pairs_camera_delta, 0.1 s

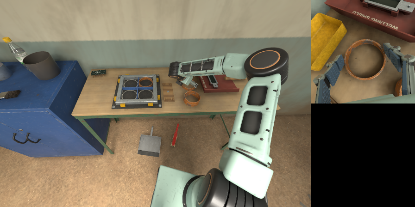R 233 -148 876, 48 6 88, 72 54 -43, 97. Base. Camera 1455, 0 -61 -79

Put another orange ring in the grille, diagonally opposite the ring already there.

position x=-1 y=-5 z=-9 grip=-9 | base forward=+0 left=+0 turn_left=+0.0
